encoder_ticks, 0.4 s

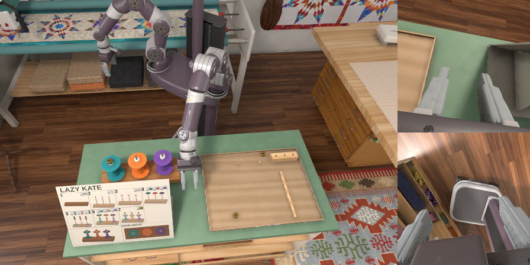R joints 58 -16 45 109 0 42 10, 205 -418 1030, 0 0 -100, -93 -38 0, 94. L joints 9 27 25 91 -108 18 -52, 593 342 1007, 58 39 -71, 57 -82 2, 40. Torso joints 732. Base. Camera 993 588 2021, -53 -28 -80, -50 87 2
2706,1861,2562,3285,2046,2531,2163,94,2155,2358,2336,3087,818,2250,1461,40,732,0,0,2048

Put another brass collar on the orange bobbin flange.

2705,1860,2562,3286,2045,2530,2164,94,2291,2376,2436,2986,672,2226,1556,40,732,0,0,2048
